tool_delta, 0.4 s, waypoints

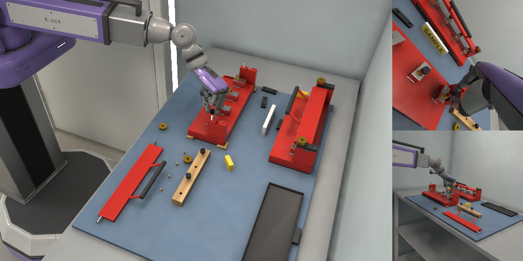R 49 708 824, -13 95 -27, 91 1 -41, 0, tips 15 38 121, 16 63 122, 7 33 70, -8 29 64, -17 31 56. Base. Camera 820, 0 69 72, 100 0 0

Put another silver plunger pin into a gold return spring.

R503501508499500500500t501508497i501492498m500500500r500500499l501500501
